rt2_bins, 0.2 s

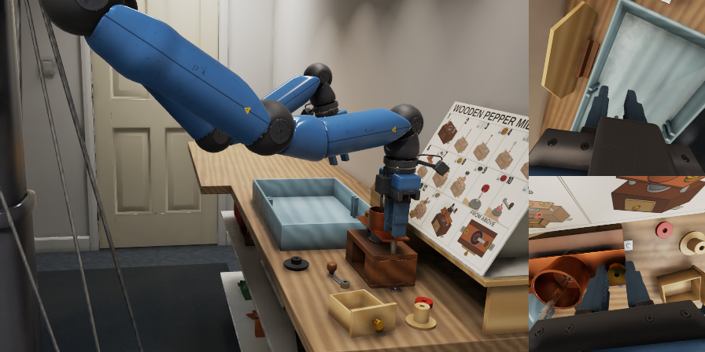R 663 -2 128, -1 0 -100, 8 -100 0, 26. L 648 364 202, 29 -7 -96, -93 -24 -26, 25. Base. Camera 192 -1075 505, 17 96 -23, 99 -17 2

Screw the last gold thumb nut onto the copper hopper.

0 127 128 126 126 129 46 255 128 128 128 128 128 128 186 128 128 128
